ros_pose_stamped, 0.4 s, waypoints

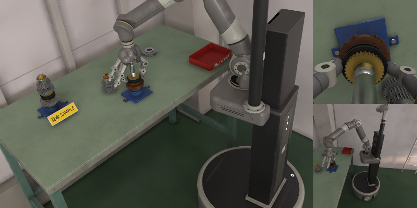R 549 224 112, 0 0 -100, 43 90 0, 64, tips 0 -45 175, 30 113 167, 0 42 177, -30 116 163. Base. Camera -527 1307 1094, 52 -59 -61, -80 -59 -11
pose: {position: {x: 0.5491, y: 0.2237, z: 0.1119}, orientation: {x: 0.220, y: 0.976, z: 0.001, w: 0.001}}
gripper: {position: 0.0636}
thumb: {thumb_x: 0.0000, thumb_y: -0.0453, thumb_z: 0.1753}
index: {index_x: 0.0303, index_y: 0.1131, index_z: 0.1666}
middle: {middle_x: 0.0000, middle_y: 0.0416, middle_z: 0.1773}
ring: {ring_x: -0.0303, ring_y: 0.1161, ring_z: 0.1634}
base: {forward: 0.0000, left: 0.0000, turn_left: 0.000}

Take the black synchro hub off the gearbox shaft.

pose: {position: {x: 0.5492, y: 0.2240, z: 0.1561}, orientation: {x: 0.220, y: 0.975, z: 0.002, w: 0.001}}
gripper: {position: 0.0489}
thumb: {thumb_x: 0.0000, thumb_y: -0.0093, thumb_z: 0.1653}
index: {index_x: 0.0303, index_y: 0.1091, index_z: 0.1696}
middle: {middle_x: 0.0000, middle_y: -0.0102, middle_z: 0.1573}
ring: {ring_x: -0.0303, ring_y: 0.1033, ring_z: 0.1719}
base: {forward: 0.0002, left: 0.0000, turn_left: 0.000}
